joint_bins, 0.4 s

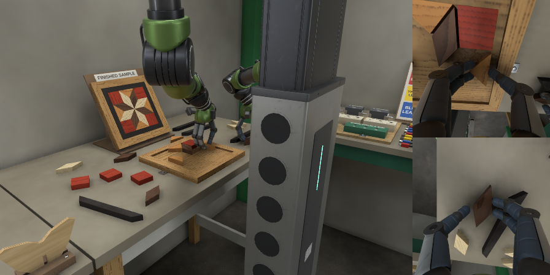R joints 30 -23 96 -30 -100 -50, 197 -351 23, 0 0 -100, 93 37 0, 39, tips 0 -29 145, 12 27 146, -12 28 147. L joints -57 2 76 30 -47 132, 283 -167 35, -1 0 -100, -1 -100 0, 23, tips 0 20 145, 12 -19 146, -12 -20 146. Torso joints 838. Base. Camera -352 642 426, 58 -74 -34, -79 -61 -1

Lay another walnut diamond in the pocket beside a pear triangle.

128 128 127 128 129 129 54 128 133 128 128 124 128 128 123 128 128 128 127 129 129 127 43 128 131 129 128 127 129 128 127 129 128 128 128 128
